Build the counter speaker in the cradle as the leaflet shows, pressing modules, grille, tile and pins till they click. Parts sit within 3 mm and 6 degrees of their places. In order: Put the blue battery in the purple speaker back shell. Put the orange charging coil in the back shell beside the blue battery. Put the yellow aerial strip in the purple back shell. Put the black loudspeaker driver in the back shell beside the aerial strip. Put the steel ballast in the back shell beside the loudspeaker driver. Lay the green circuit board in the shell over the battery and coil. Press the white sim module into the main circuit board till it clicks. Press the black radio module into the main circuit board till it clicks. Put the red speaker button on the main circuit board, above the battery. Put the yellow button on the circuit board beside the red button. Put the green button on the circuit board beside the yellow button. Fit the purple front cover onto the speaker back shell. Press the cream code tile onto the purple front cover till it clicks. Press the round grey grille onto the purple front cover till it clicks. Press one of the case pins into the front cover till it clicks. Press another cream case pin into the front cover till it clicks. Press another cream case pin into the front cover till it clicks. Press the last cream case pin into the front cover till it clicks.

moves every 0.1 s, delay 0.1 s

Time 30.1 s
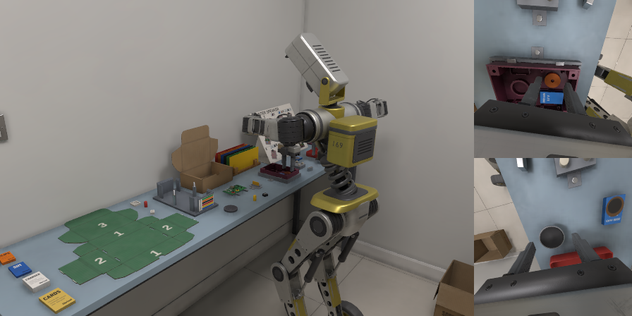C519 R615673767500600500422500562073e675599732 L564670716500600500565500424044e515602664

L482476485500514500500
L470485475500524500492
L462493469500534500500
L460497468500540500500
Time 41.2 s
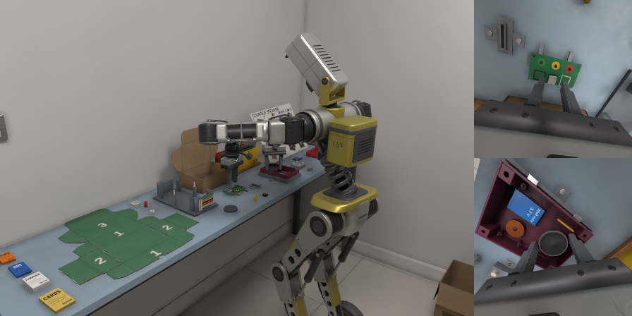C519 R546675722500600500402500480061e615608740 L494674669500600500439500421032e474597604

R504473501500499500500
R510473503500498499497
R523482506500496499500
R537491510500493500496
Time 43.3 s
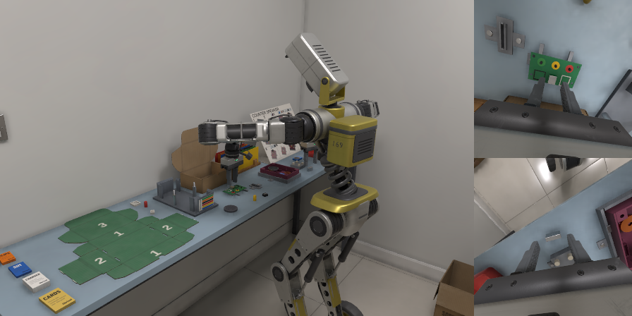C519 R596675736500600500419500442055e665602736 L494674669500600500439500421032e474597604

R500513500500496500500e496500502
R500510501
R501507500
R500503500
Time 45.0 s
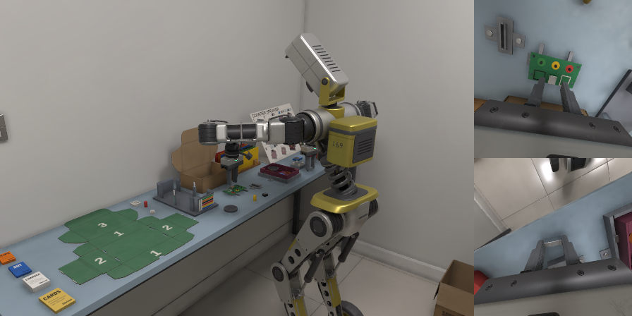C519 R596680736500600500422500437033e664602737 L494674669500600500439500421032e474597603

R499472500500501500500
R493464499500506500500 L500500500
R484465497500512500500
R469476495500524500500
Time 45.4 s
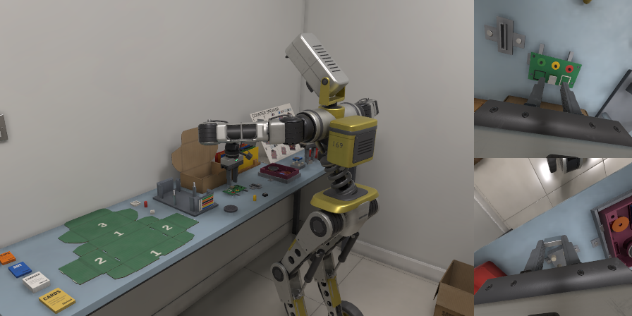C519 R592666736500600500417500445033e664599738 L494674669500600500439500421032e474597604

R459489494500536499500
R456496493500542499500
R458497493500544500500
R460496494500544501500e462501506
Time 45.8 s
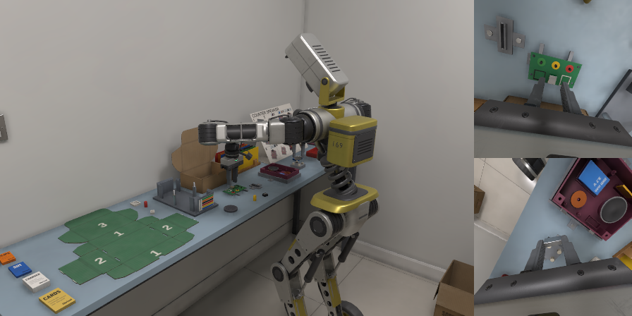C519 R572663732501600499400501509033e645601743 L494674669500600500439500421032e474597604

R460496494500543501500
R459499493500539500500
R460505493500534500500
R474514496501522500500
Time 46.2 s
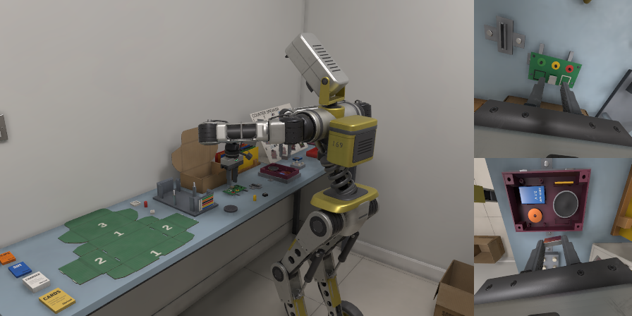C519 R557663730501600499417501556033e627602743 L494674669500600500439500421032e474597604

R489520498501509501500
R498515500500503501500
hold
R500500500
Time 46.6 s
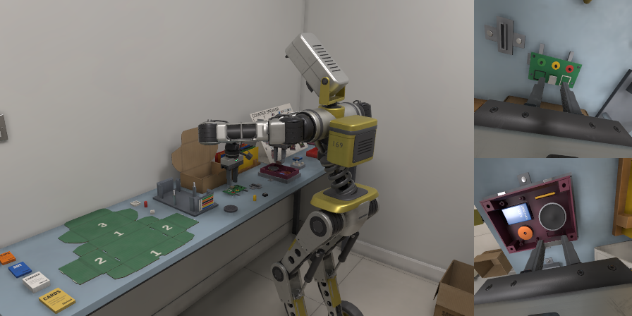C519 R554669729500600499422500563033e625605742 L494674669500600500439500421032e474597604

hold
R500501500 L500501500
R500508500500499500500 L500504501500501500500
R500515500 L500507502
R499517501 L500510501
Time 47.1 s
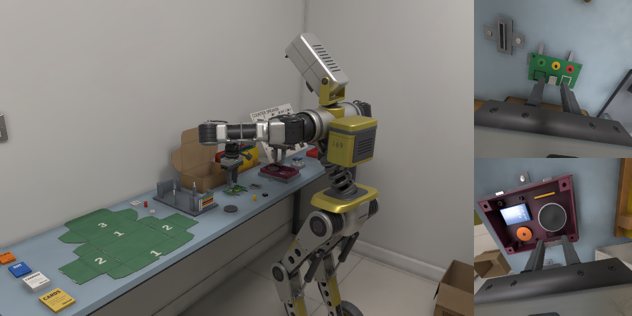C519 R554672729500600499422501562033e624607742 L494675670500600500438500422032e474597604

R498514502 L500512500501501500500
R499510501 L500510500
R500507500 L500506501500500500500
R501505500 L500503501
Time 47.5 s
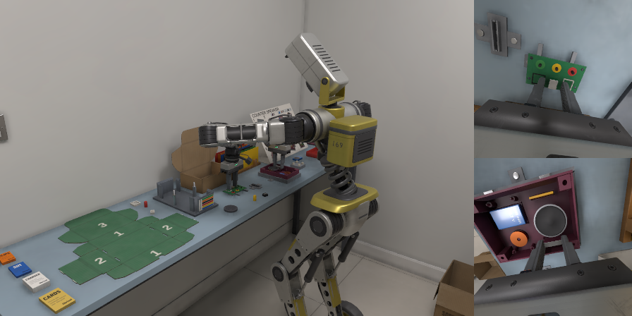C519 R553677730500600500422500562033e624609742 L494679670500600500437500422032e475599605

R501504500
hold
L500500499500500500468
hold
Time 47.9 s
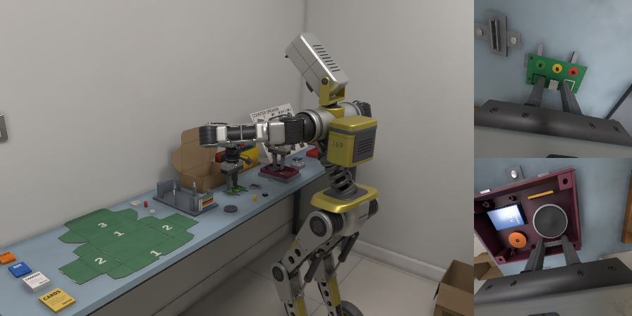C519 R553677730500600500422500562033e624609741 L494680670500600500437500422020e475599605

L500500500
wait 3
R501501499500500500510
R502500498500500500506
hold
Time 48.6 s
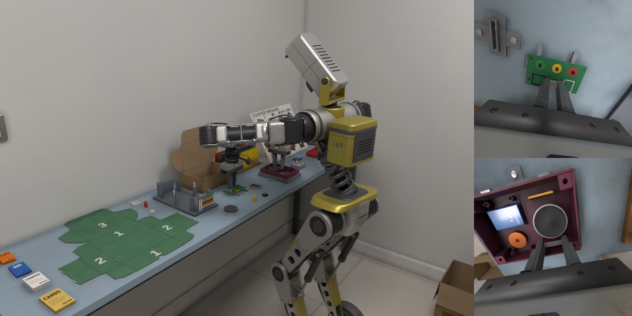C519 R554677729500600499422500562043e624609742 L494680670500600500437500422015e475599605

R500498500 L500498500
R501488500 L500488500
R501477500 L502476501
R500470500 L511471508e500485508
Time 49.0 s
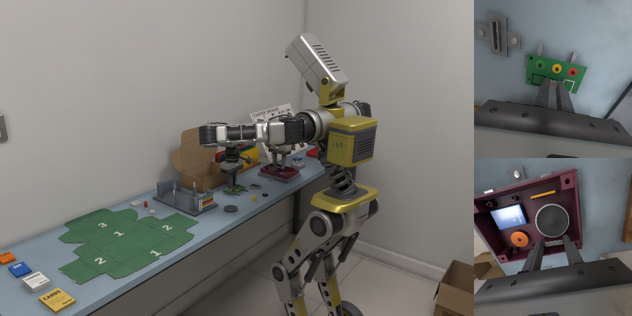C519 R554674729500600500422500562039e625607742 L494676670500600500437500422015e474597604

R500466500 L522474516
R503459501 L533482524
R508454501500501500500 L540490528
R517455502500504500500 L543494530
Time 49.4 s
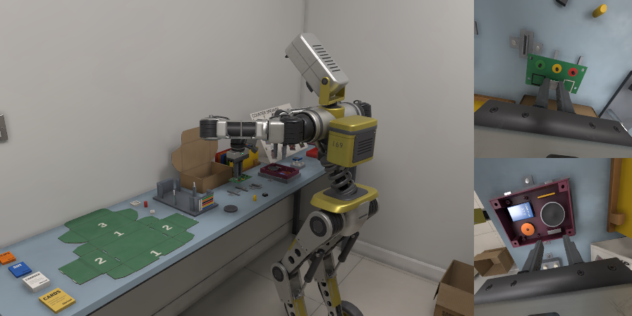C519 R555658729499600500422500562039e627600744 L505667678500600500437500422015e476594617

R525459503500506499500 L544495531
R530461504500507499500 L544495531
R532462504500507500500 L543495530
R533461504500508500500e530481497 L543496530e526499542
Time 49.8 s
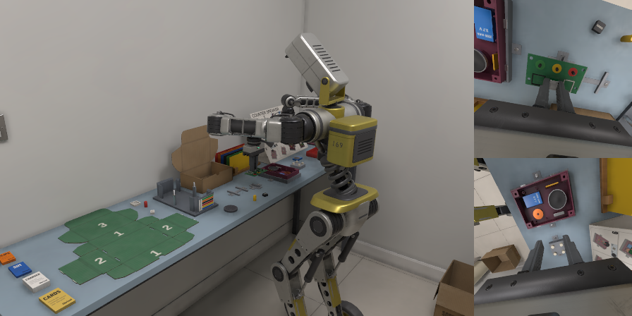C519 R566640731500600500428500569039e639592744 L524664691500600500437500422015e484595636

R532462503500507499500 L544498531e528499539
R526469503500505499500 L544499531
R518478502499504500500 L543501530
R510489501 L541505529
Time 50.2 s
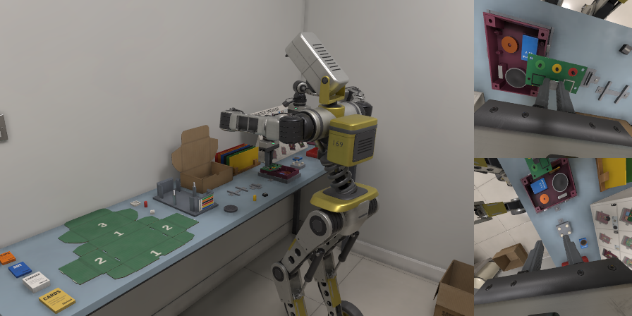C519 R579625732500600500434500576039e649586742 L543664705500600499437499422015e498596653

L537508527
R499500500500500499500 L525514518
L511517508
L503512502
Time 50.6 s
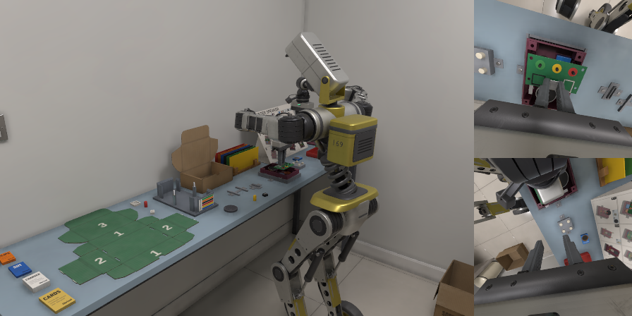C519 R580623732500600500435500576039e649585742 L556669714500600500437500422015e510600661

hold
L500501500
hold
hold
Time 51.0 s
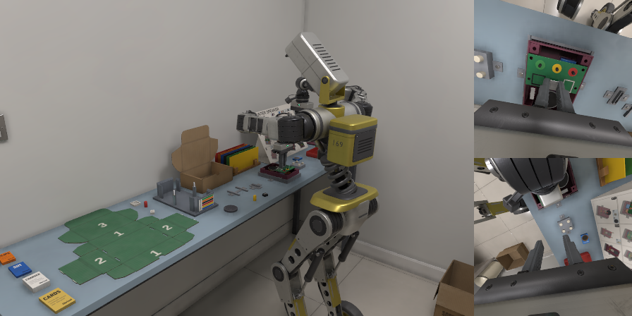C519 R580623732500600500435500576039e649585742 L557670714500600500437500422015e510600661

hold
L499502500
L498506500
L498508500
L499507500
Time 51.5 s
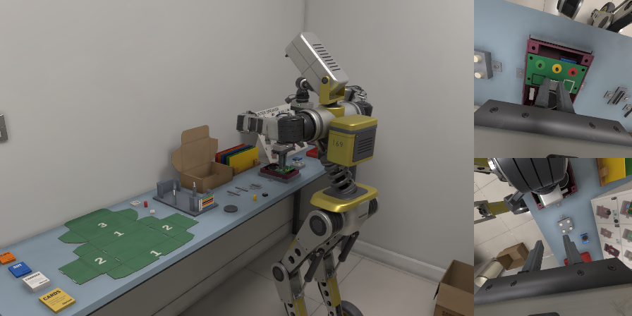C519 R580623732500600500435500576039e649585742 L556672714500600500437500422015e510601661

L500506500
L500506500
L500506500
L500505500
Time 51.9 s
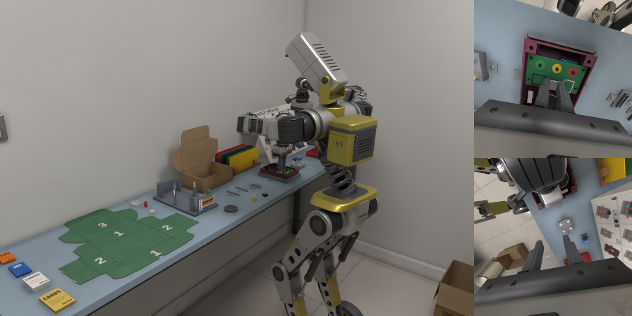C519 R580623732500600500435500576039e649585742 L556675715500600500437500422015e510603661

L500503500
hold
hold
L501501499500500500511
L501500499
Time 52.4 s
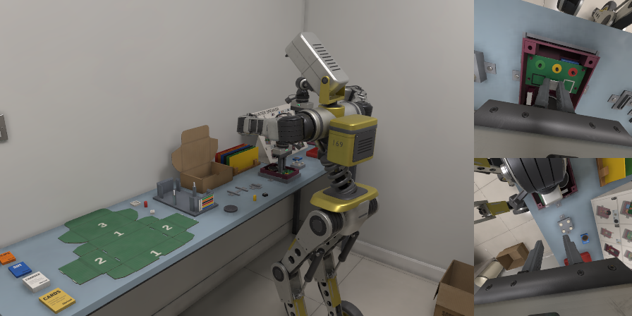C519 R580623732500600500435500576039e649585742 L556676714500600500437500422015e510603661

hold
L500498500
L500488500
L497477498500498500500
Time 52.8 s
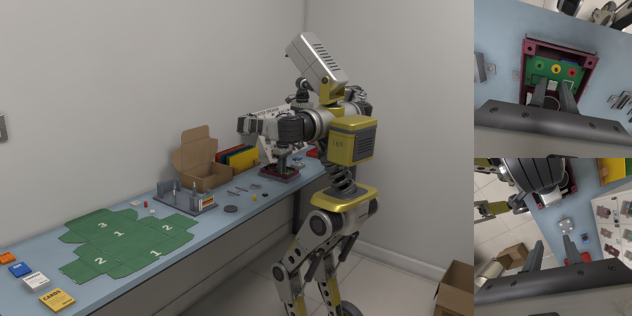C519 R580623732500600500435500576039e649585742 L556674714500600500437500422026e510602661

L488473491500491500500
L477477483500484500504
R500500500 L465485474500476500500
L458491468500471499504
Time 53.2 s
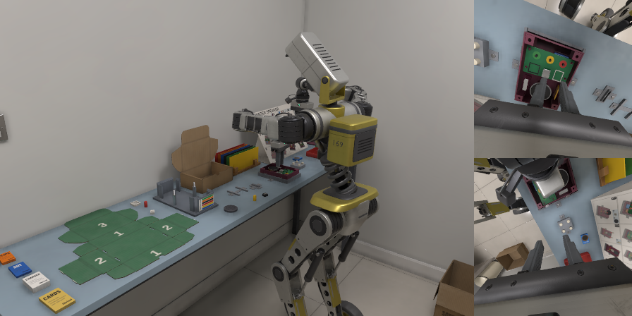C519 R580623732500600500435500576039e649585742 L549665709500600500452500412030e499596654

L455495465500468499500
L454497465499467500503
L454498465499467500500
L454499465499467500500
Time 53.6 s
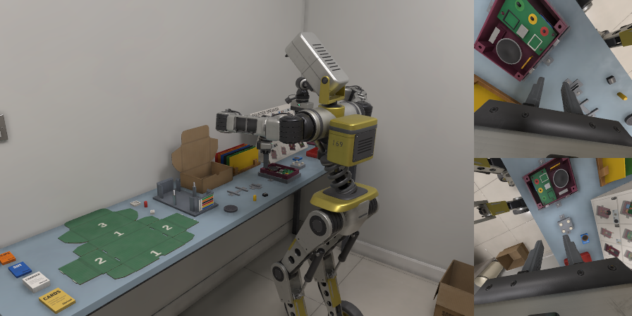C519 R580623732500600500435500576039e649586742 L530663694501600500498500400035e484595635

L455498465499466500500
L455498465499466500505e481493450
L455498465500466500500
L454498466499466500500
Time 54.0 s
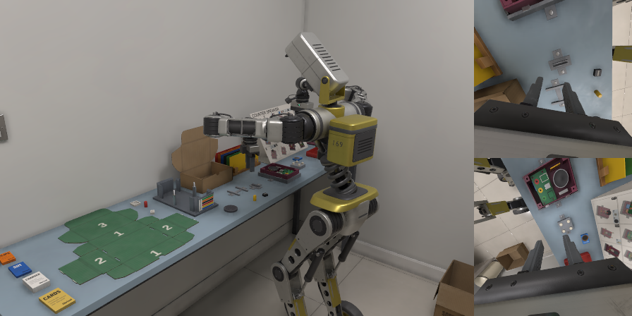C519 R580623733500600499435501576039e649586742 L507662676501600501553500415040e475593612

L454497466499466500500
L454497467500466500500
L453498467500466500500
L452498467500466500503
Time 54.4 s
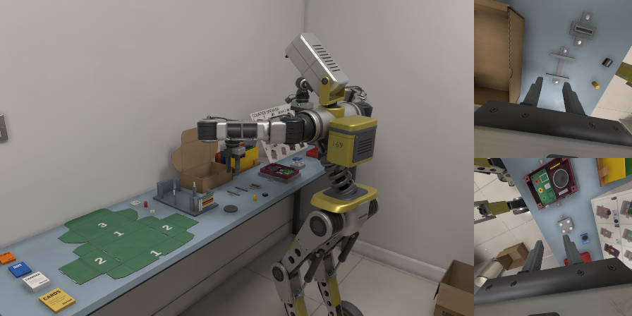C519 R580623732500600500435500576039e649586742 L490660663501600501585500447040e474593591

L452498468499465500500
L453498469499464500500
L452498470500463501500
L451498470500462501500
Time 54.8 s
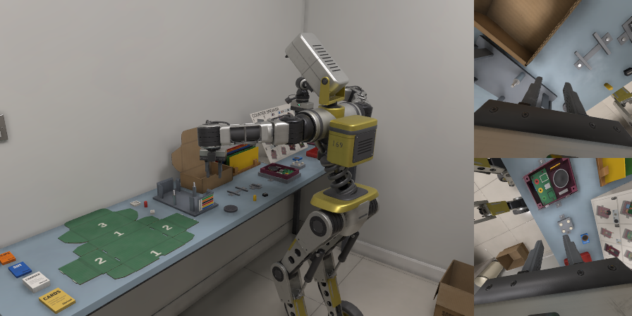C519 R580623733500600500435500576039e649586742 L469660649501600501600499499043e477593577

L451499470500460500500e505497483
L451499471500459500500
L452499470500458501500
L454500469499458501500
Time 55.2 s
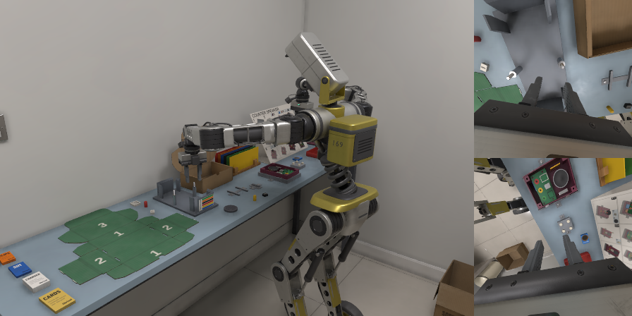C519 R580623732500600500435500576039e649586742 L448659636500600502583499556043e479592571

L456501468499458500500
L457501468500458500500
L458504467500458500500
L459509467499459500500
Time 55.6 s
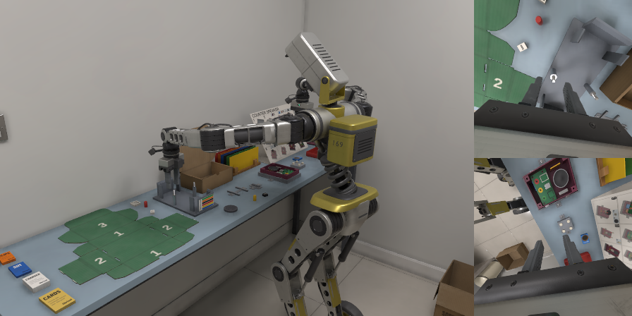C519 R580623732500600500435500576039e649586742 L426660620500600501524499597043e479593571

L464521470499464500500
L471533476499470500500
L482537485499482500500
L493532495500493501500
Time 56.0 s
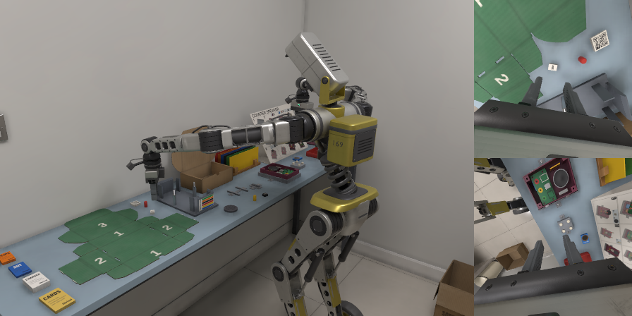C519 R580623732500600500435500576039e649586742 L414672609501600500480500598043e477598580

L499519499
hold
hold
L500500501
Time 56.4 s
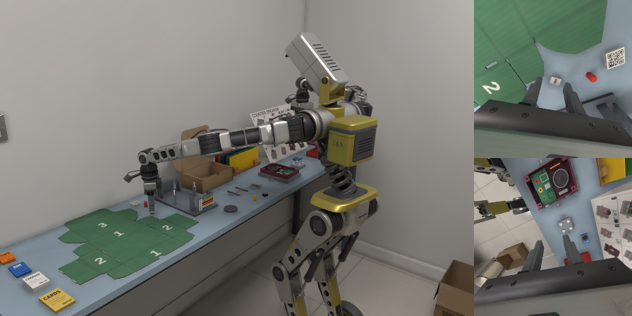C519 R580623732500600500435500576039e649586742 L414677609500600500479500598043e477600581

L500501501e499496502
L499503502500502500500
L499505504500503500500
L499509503499503500500
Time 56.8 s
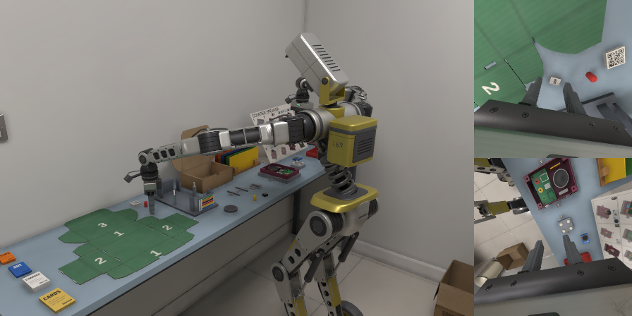C519 R580623732500600500435500576039e649586742 L413677609500600500481500598043e476600582

L499511502
L500509501
L500506500
L500503500
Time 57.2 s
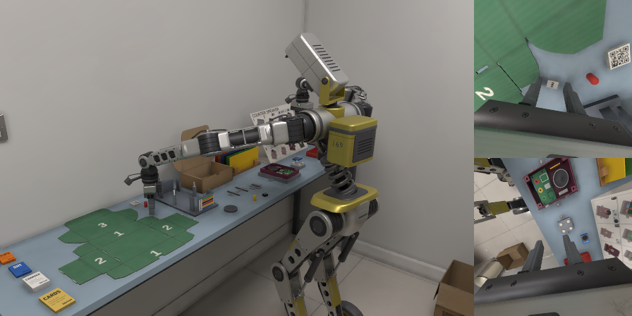C519 R580623733500600500435500576039e649586742 L413681610500600499483501599043e476602585

hold
hold
L500500499500500500460
L500500500500500499460
